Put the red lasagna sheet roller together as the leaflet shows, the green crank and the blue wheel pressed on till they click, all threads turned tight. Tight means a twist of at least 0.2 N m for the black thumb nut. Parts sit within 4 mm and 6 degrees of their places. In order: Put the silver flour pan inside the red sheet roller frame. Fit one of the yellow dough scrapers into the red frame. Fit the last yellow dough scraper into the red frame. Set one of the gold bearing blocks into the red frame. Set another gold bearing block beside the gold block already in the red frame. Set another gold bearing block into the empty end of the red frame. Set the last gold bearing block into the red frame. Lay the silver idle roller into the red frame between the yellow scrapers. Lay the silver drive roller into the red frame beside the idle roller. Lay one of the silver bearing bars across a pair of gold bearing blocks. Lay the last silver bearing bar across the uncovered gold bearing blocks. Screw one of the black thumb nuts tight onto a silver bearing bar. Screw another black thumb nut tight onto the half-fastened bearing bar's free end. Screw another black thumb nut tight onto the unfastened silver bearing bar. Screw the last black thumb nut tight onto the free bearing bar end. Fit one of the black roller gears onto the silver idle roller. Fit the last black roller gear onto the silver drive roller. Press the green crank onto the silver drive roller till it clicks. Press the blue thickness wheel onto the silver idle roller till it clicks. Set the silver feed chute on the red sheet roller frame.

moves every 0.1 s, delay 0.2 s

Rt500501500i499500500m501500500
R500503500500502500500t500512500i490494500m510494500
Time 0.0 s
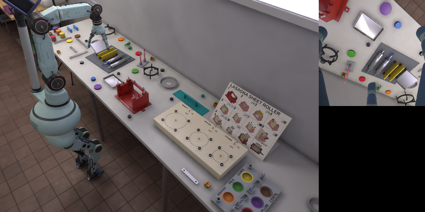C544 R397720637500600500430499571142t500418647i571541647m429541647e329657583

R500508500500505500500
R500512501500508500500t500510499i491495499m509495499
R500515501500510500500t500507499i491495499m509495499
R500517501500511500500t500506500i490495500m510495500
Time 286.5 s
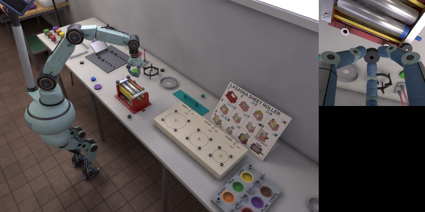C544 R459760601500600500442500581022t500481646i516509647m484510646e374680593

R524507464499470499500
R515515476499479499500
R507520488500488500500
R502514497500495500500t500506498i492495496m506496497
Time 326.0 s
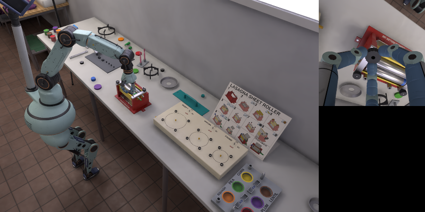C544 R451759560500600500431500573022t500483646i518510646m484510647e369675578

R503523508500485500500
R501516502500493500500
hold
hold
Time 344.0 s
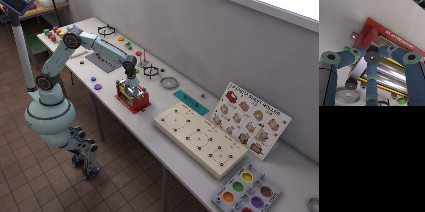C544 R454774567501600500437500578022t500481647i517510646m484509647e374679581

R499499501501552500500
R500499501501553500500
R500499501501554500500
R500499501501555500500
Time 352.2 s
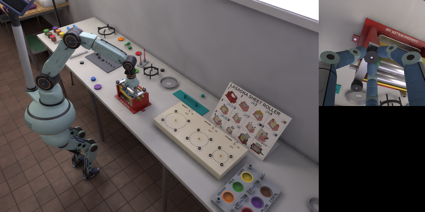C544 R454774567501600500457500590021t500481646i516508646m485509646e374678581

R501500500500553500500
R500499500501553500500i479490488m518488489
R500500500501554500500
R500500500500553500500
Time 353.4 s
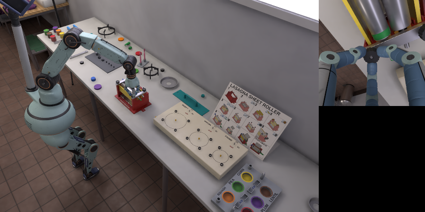C544 R454774566501600500592499460021t500481646i516508646m485509646e374679581

R500499500500554499500
R500500500501553499500m518487488
R500499500501553499500
R501499500500549500500
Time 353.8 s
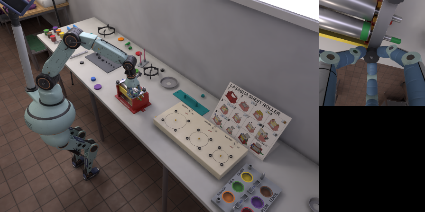C544 R454774566501600500535499406021t500481646i516509646m485509646e374679581

R501499500500542500500i478493488
R500499500500532500500i477495488m515483488
R500499499500525500500i476496488m514481488
R500499499500517500500i475498488m513480489
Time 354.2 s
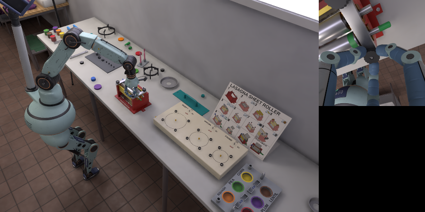C544 R454774567501600500465500406021t500481646i517506646m487512646e374679581

R499499500500508500500i476500489m513478488
hold
Rt501515492i476502489m512476488
hold
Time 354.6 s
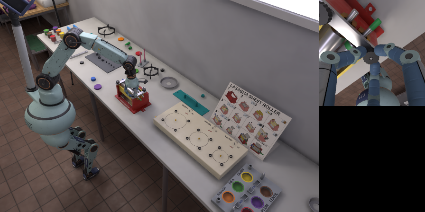C544 R454774566501600500442500418020t500481646i516504645m488514646e374679581

R499499501500505500500t501515492i475504489m511475488
R499499501500513500500
R499499501500514500500
hold
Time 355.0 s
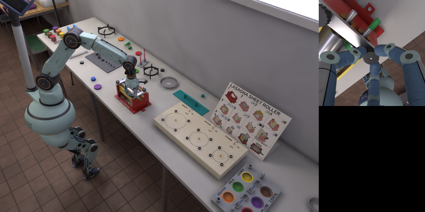C544 R454774566501600500438500421020t500482646i516504645m487514646e374679581

hold
hold
R499499501500509500500
R499499501500516500500
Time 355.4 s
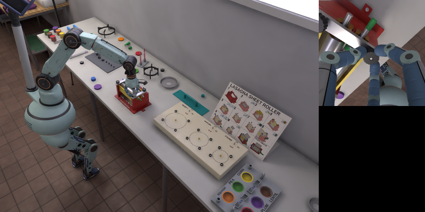C544 R454774566501600500431500427020t500482646i516504645m487514646e374679581

R499499501500512500500
hold
hold
Rt501512495i481500492m511481491
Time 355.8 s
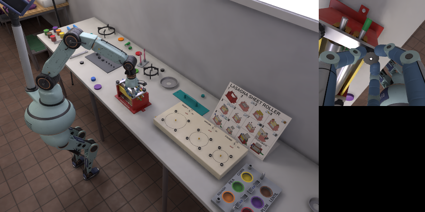C544 R454774566501600500421500438020t500481646i516504645m488514646e374679581

Rt500504498i494500498m504494498
Rt500499500i502498500m499501500
Rt500498500i504499500m496502500
Rt500496499i505499499m494502500
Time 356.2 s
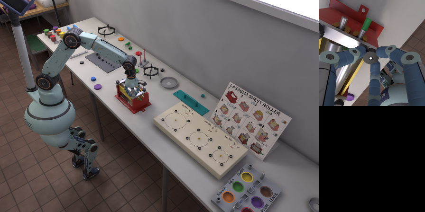C544 R454774566501600500421500439022t500480646i515508646m488515646e374679581

Rt500493500i507503500m490501501
Rt500495500i507505500m492499500
Ri503505501m495498501
Rm498498500
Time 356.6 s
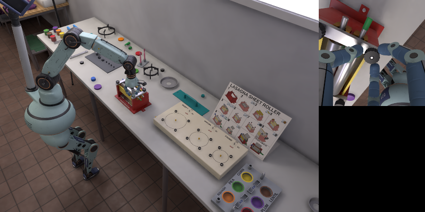C544 R454774567501600500421500439034t500474646i522509646m481516646e374679581

Ri499502500
hold
hold
R498485502500499500500m499499500
R495471506500496500500
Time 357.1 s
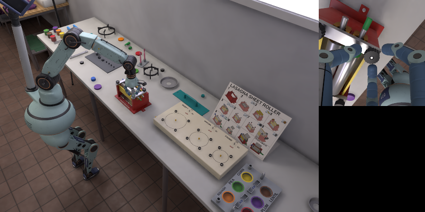C544 R454774566501600500421500439038t500473646i523513646m477514647e374679581

R484474519499488501500
R473485534499480503500
R468493541498476504500
R467497541498476504500
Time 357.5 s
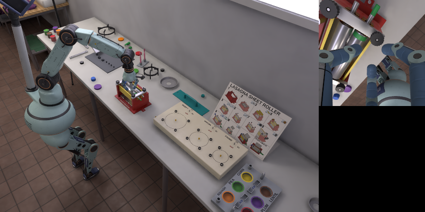C544 R449765573500600499429499429038t500473646i523513646m477513647e369675583

R467499541499476503500
R467500541500477503500
R467501542500477504500
R467501541499477504500
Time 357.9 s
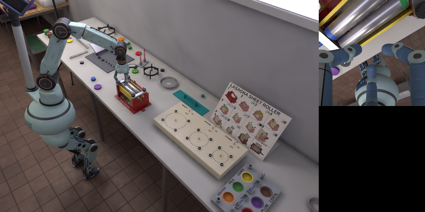C544 R434764591496600496460494409038t500473646i523513646m477513647e358668590

R467501541499477503500
R466501542499476503500
R467501542499476503500
R467501542500477503500
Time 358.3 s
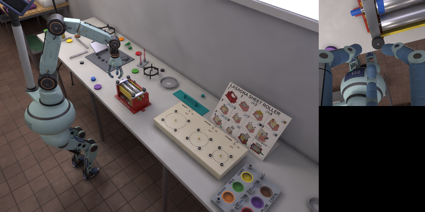C544 R420764609494599492494491401038t500473646i523513646m477513647e349665595

R467501540500477503500
R467501541500477503500
R467502542499477503500
R467502541499477503500
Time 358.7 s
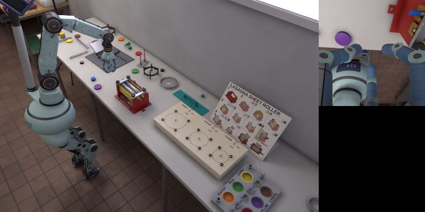C544 R405765627494599488530490405038t500473646i523513646m477513647e342663598

R467501542500476503500
R467501542500476503500
R467502542499477503500
R467502542499477503500
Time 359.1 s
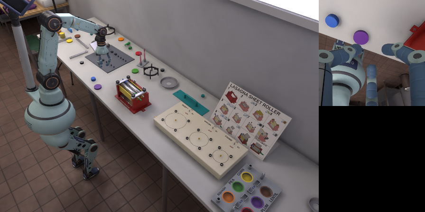C544 R391765646496599484562490422038t500473646i523513646m477513647e338663602

R467501542500477503500
R467501541500477503500
R466502541499477502500
R467502541499477502500
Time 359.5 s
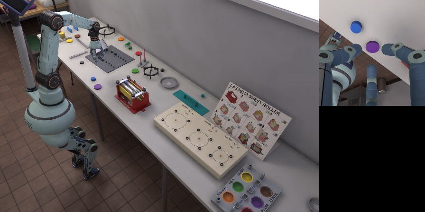C544 R377766664498598481586492449038t500473646i523513646m477513647e337665609

R467501542499477503500
R467501542499476503500
R466502542500476502500
R466503541499477502500
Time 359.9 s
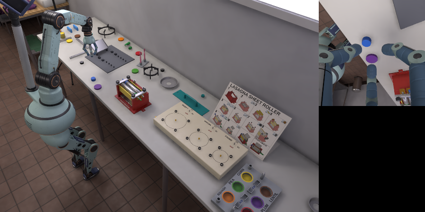C544 R362766683503598479598494483038t500473646i523513646m477513647e336669619

R466504541499477502500
R467507541499476501500
R468512539499476501500
R469519537499477502500
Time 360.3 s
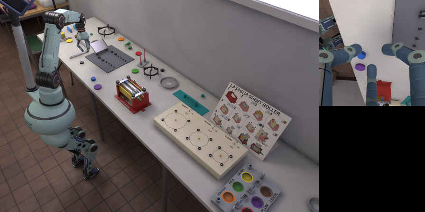C544 R348768701508597479598496519038t500473646i523513646m477513647e332675632

R473529533499477501500
R479537526499477501500
R486543516499477501500
R493544508500479501500
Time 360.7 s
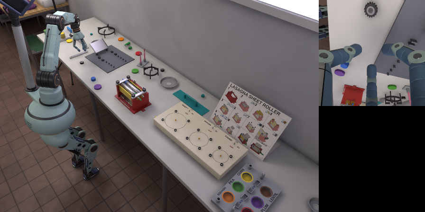C544 R335778716514597480585498552038t500473646i523513646m477513647e326685646

R497538502500487501500
R499528500
R500515500501499500500
hold
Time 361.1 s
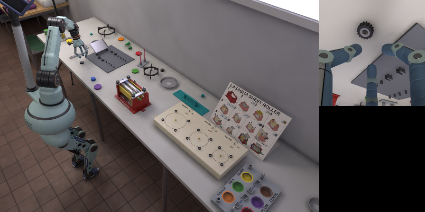C544 R333795720517597483570500572038t500473646i523513646m476513647e323694654

hold
hold
Rt500492501i497498501m503499501
hold
Rt500492501i497498501
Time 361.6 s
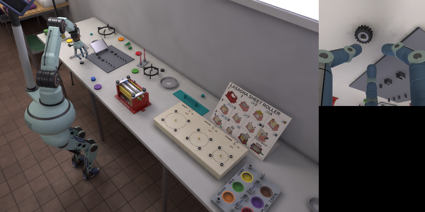C544 R333798720517597484569500572038t500473646i523513646m476513647e323695655

Rt500492500i497498501m503498501
Rt500493500i497498501m503498501
Rt500493500i497498501
Rt500493500i497498501m503498501
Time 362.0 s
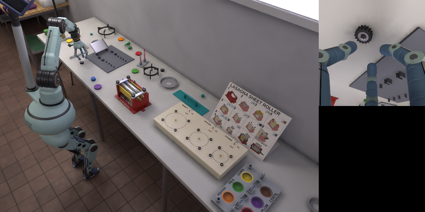C544 R333798720517597484569500572040t500463647i520511648m479512648e323695654

Ri497498500m503498500
Ri496498499m504498499
Ri495497499m505497499
Ri495497499m505497499
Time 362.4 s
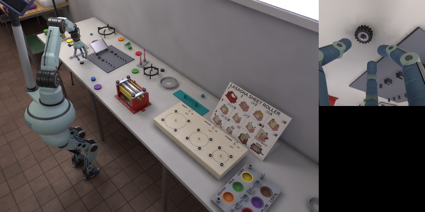C544 R333798720517597484569500572041t500454647i517509649m483510649e323695654

Ri495497499m505497499
R500501500i496498499m505497499
R497506498499500500500m503498499
R495511497
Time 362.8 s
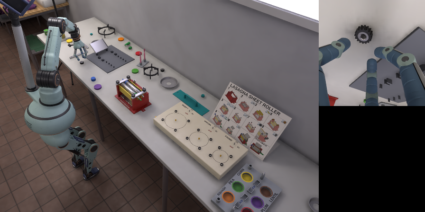C544 R333798720517597484569500572033t500453647i511506648m488507648e323695654

R496515499
R499516500
R500515500
R500511500
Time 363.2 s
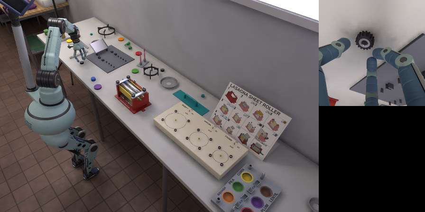C544 R331802719517597483570500572029t500453647i509505647m491505647e323696656

R500506500
hold
hold
hold
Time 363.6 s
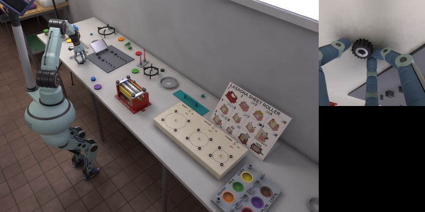C544 R331807719517597483570500572029t500453647i509505647m491505647e323699658

Rt500507500i495497497m505497497
hold
Rt500507501
Rt500507501
hold
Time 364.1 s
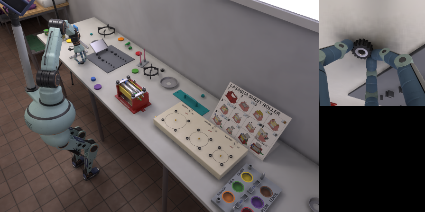C544 R331807719517597483570500572021t500459647i507503645m493503645e323699657

Rt500508500
Rt500507499
Rt500507499i496497498
Ri494496497m505497498
Ri494495496m505496497
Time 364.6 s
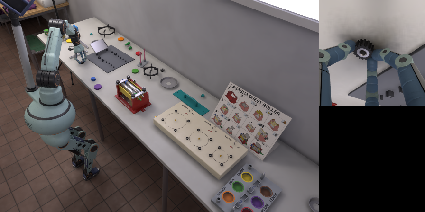C544 R331807719517597483570500572020t500462649i507505646m493504646e323699657

Ri494494496
Ri495494496m504497498
R500498500i495493496
R500485500499500501500
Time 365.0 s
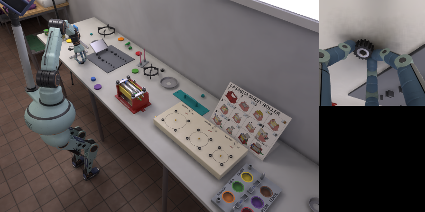C544 R331807719517597483570500572019t500462649i506504646m493504646e323699657

R501469499497500502500m503498498
R505457496490499510500
R510454491483497519500
R516457482483496526500
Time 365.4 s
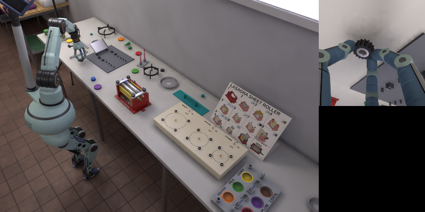C544 R331798719514597479569505572020t500462649i507504646m493504646e323696656

R521464472487497530500
R526469464494499532500
R528476460500501532500
R529483456505502532500
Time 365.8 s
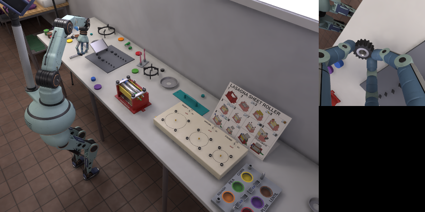C544 R338780709478589460554545571020t500462649i506504646m493504646e334696654

R530487455511503530500
R530490454516504527500
R529491453519505524500
R529491453523506521500
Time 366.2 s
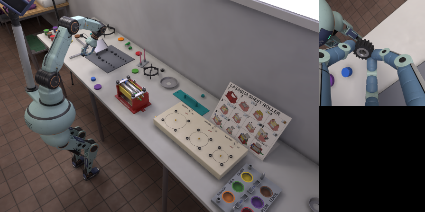C544 R349772690439575473533555577020t500462649i506504646m493504646e349688640

R529491453526507517500
R528491453527508513500
R527491454528509509500
R527491454529510506500
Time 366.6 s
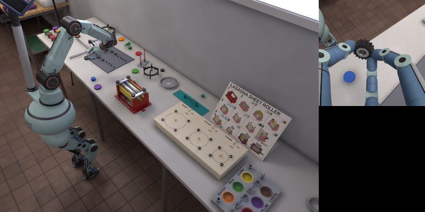C544 R361767670419558506529532590020t500462649i506504646m493504646e359680623

R527491453529511502500
R527491454529511498500
R526491454529512496500
R525491455528513493500
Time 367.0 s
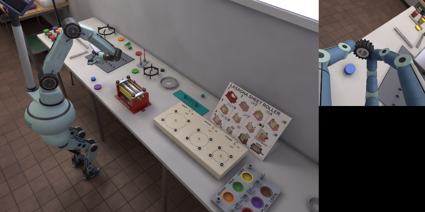C544 R373763651420542542543492590020t500462649i506504646m493504646e364676607

R526491454527513490500
R525492456525513488500
R523493460522513488500
R519494467517511489500
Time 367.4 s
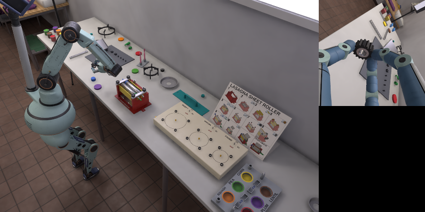C544 R385758631436527572556452568020t500462649i506504646m493504646e368675592

R514495475512509491500
R508497487506505495500
R502499497502501498500
hold
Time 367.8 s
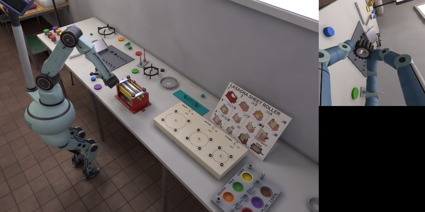C544 R392756618453518586556430545020t500462649i506504646m493504646e371676581

hold
hold
B500499500
B501496500
B502492500
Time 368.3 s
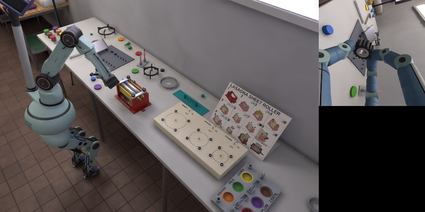C544 R393755618453517587555429544020t500462649i506504646m493504646e371676580

B503489500
B503486500
B503484500
B504481500
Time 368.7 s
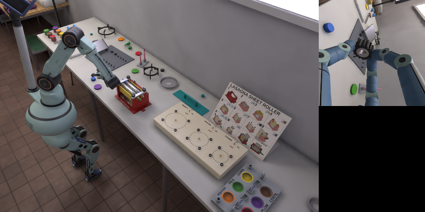C544 R396756616453517586555429544020t500462649i506504646m493504646e374676579

B505478500
B506475501
B506473501
B506471500
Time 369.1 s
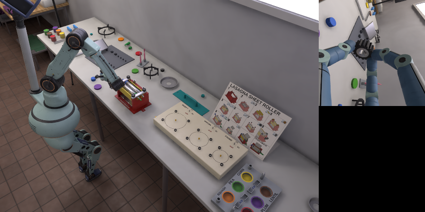C544 R403755611453517586555429544020t500462649i506504646m493504646e381676574

B507469500
B507467500
B508466500
B508464500
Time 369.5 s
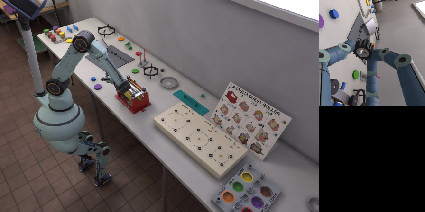C544 R414755604453517586555429544020t500462649i506504646m493504646e392676567

B508463501
B508462501
B509461500
B509461500
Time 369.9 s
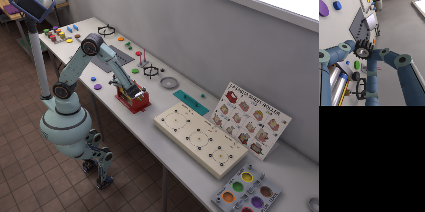C544 R428756595453517586555429544020t500462649i506504646m493504646e405676558

B509461500
B508462501
B508462501
B508462500
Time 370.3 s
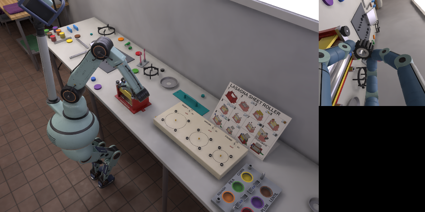C544 R443756585453517586555429544020t500462649i506504646m493504646e420676549

B509462500
B508463500
B508465501
B507467501
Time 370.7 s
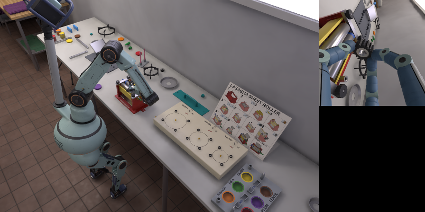C544 R457756576452517586555429544020t500462649i506504646m493504646e434676539

B507469500
B507471500
B506473500
B505474500
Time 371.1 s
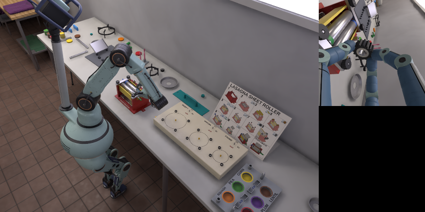C544 R470756568452517586555429545020t500462649i506504646m493504646e447676531

B505477500
B505480500
B504483500
B503486500
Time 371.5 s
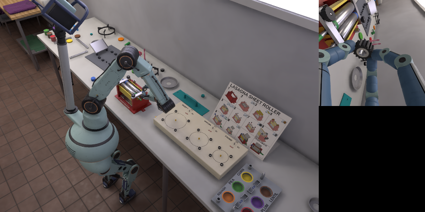C544 R479756562452517586555429544020t500462649i506504646m493504646e457676525

B502488501
B502491501
B501494500
hold
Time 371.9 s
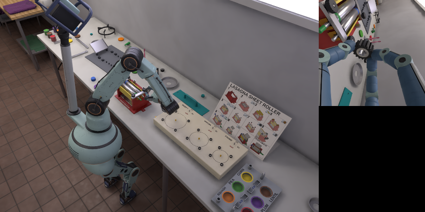C544 R484756559452517586555429545020t500462649i506504646m493504646e462676521

hold
hold
hold
hold
